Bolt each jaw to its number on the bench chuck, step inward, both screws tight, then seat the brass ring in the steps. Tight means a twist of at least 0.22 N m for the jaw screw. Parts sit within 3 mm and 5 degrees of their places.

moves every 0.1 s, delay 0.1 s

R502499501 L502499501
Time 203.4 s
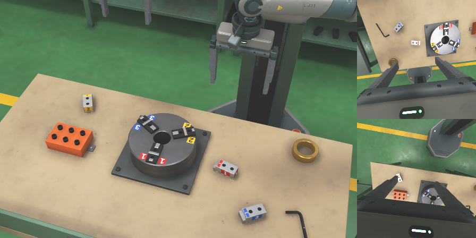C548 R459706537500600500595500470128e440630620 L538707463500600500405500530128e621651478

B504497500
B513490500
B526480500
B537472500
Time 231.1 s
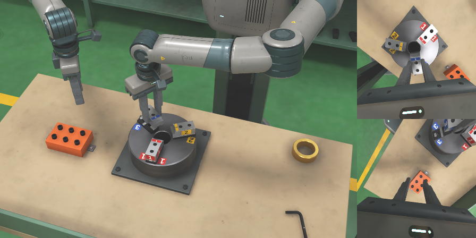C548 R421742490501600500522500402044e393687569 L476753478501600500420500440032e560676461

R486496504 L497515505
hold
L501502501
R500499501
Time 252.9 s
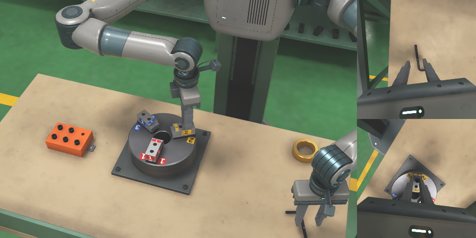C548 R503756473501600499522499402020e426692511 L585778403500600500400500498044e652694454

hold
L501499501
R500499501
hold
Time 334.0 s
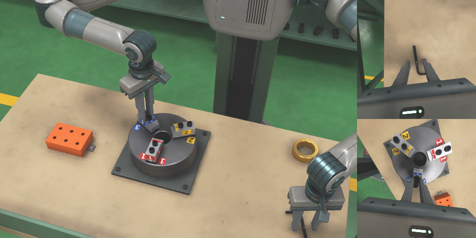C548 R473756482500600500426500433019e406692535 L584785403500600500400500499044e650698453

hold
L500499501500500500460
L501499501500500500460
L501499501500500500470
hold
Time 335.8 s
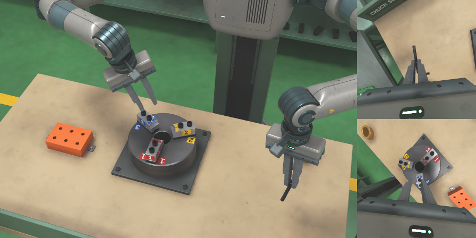C548 R476736474531595510410532471030e406687535 L568744414512599491421515559008e640674451

R510474474502532476500 L447488533489557494500e470489496
R508475474500531477503 L446489533488557496500e475491497
R507477475498528479500 L444489534488557497500e479492498
R505481480497523483500 L443488534487557500500e484495499
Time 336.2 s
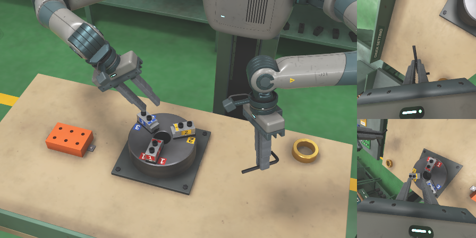C548 R479728466557582497418557506036e402690542 L550740424508595471475530592008e630669450

R505486486497517487500 L442488535487557502500e489498499
R504490491497510492500 L442487536488557505500e496503499
R503495496498505496500 L441488538489557506500e500507498
L441488539490557508500e503511498
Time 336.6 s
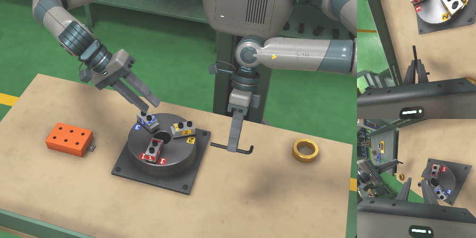C548 R480723460567572480431570521036e399693548 L531737436483590460535543583008e626667450

L441487541491557510500e504514498
L442486542493557512500
L443486544495557513500
L446487543497555514500e496518496
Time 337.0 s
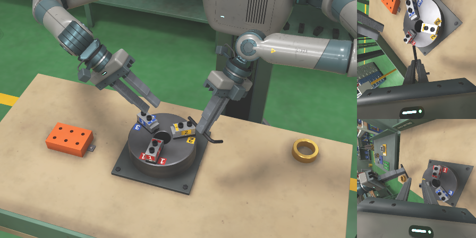C548 R480722459568571479433571521036e399693549 L511733449452583472573555540008e626671449

L451487541499550513500
R501499501 L458488536501544512500
L468490528502534510500
L478492519502524507500
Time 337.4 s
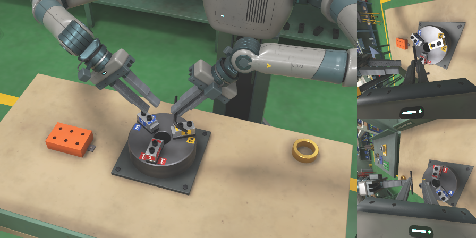C548 R480722459568571479433571521036e399693549 L494729463434575506575566493008e622676448

L489495511501513505500
hold
hold
hold
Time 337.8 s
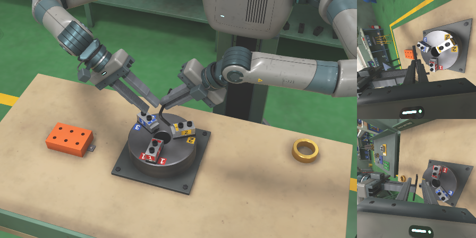C548 R480722459568571479433571521036e399693549 L488728468433571521568571479008e618682447

hold
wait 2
R502499501
R503499501 L502500501
hold
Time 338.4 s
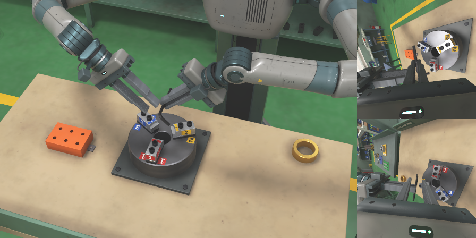C548 R480722459568571479433571521036e399693549 L488728468432570521567571479008e618683447

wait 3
R502499501
L502498501
hold
hold
R505503499
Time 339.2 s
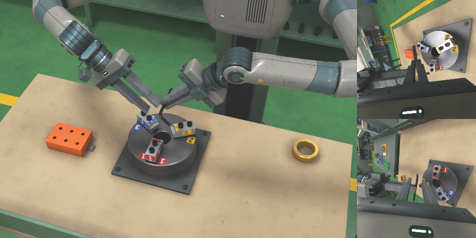C548 R481722459568571479433571521036e399693549 L488728468432571521567571479008e618683447

R509508498
R515515496
R518519495
R518519495
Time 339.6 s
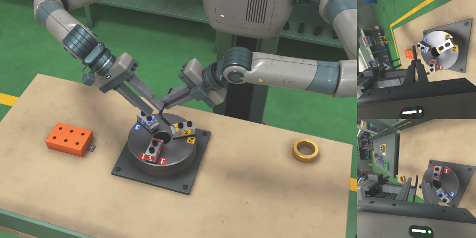C548 R483726458568571479433571521036e400694547 L488728468432571521567571479008e618683447

R515516497
R510509498
R506504500
hold
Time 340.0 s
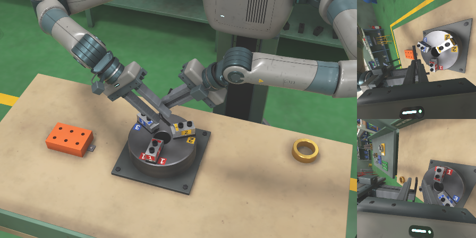C548 R488731457568571479433571521036e401697545 L488728468432571521567571479008e618683447

hold
hold
R501499501500500500464
hold
hold
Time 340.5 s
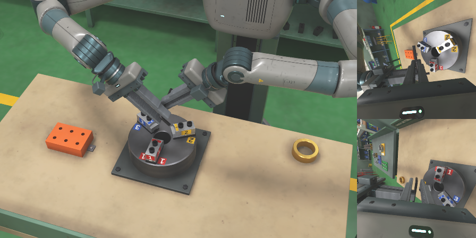C548 R488731457568570479433571521010e401697544 L488728468432571521567571479008e618683447

hold
hold
hold
L502499501500500500528
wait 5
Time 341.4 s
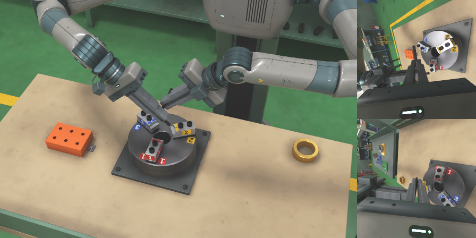C548 R488731457568570479433571521008e401697544 L488728468432571521567571479009e618683447

L501499501
hold
L504496500
L510490498
L522484494499500498500
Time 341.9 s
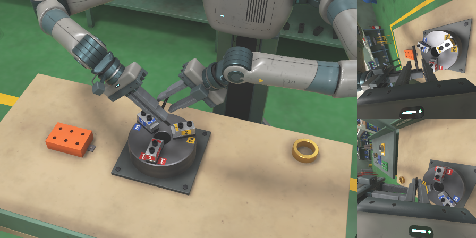C548 R488731457568570479433571521008e401697544 L488727468432571521567571479036e618683447

L537480490498500495500e526485504
R501499503500498502500 L552487485497500490503e531480506
R499501507501494505500 L564500482495500483500e531477507
R494504516502486510500 L573515479493501477500e527476508
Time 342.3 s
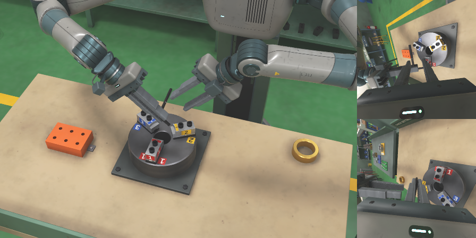C548 R488731457567571479432570520008e401697544 L500723464437576519572565478039e626678448

R488509526503477517500 L578524477492501473500e523477508
R483512535502469524500 L581529476491500471503e519479508
R479513540501463528500 L583529475491500470500e517479508
R476513541498461531500 L583528475491500470500
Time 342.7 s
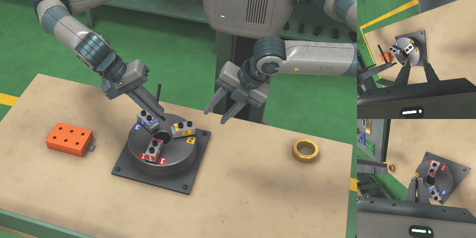C548 R484735465555584497416555501008e403694540 L526731456462592512588540472042e635670451

R475513541495459531500e509477485 L580526476491500471500
R474512539491460530500 L569522480492500475500
R475511536488461528500 L552516485494500481500
R479511529488467523500 L534510491496500487500
